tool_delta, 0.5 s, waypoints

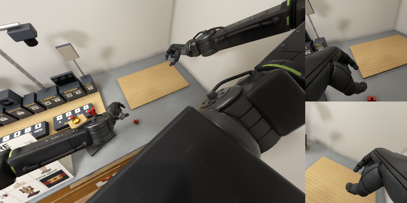R 79 395 486, -38 92 0, -41 -17 89, 17, tips 12 19 104, 12 60 105, 6 37 62, -8 33 55, -18 33 50. L -131 519 279, 49 82 31, 48 5 -88, 19, tips 13 -17 104, 13 -62 105, 5 -37 63, -8 -33 55, -18 -33 50. Base. Head -43 57. Camera 1530, 0 84 54, 100 0 0

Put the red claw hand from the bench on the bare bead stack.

R501499500500500500501t500500500i500499500m500500500r500500500l500500500 L442510612493504499501t500501500i500500500m500500500r500500500l500500500 B500500500
